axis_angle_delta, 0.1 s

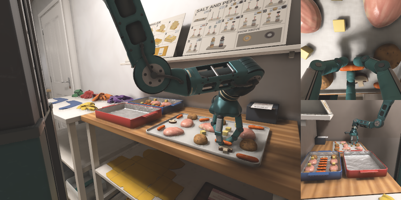R 432 -57 19, 0 0 -100, -19 -98 0, 17, tips 0 -15 151, 13 7 151, -18 10 152. Base. Camera -15 -389 270, 45 87 -19, 88 -46 -5

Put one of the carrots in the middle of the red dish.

position: 0.0 0.0 -0.1; gripper: 0.2; thumb: 0.0 0.3 -0.1; index: -0.4 -0.2 -0.2; middle: 0.8 -0.4 -0.3
base: 0.0 0.0 0.0
